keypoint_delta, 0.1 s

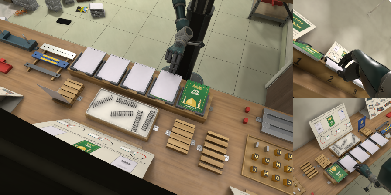R 130 737 568, -31 57 -76, -22 -82 -53, 11, tips 15 33 124, 24 59 126, 7 60 125, -10 40 66, -21 39 59. Base. Camera 817, 1 87 49, 100 -1 0

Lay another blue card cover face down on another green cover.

R496499491501506505499499499t500500500i500500500m500500500r500500499l500500500
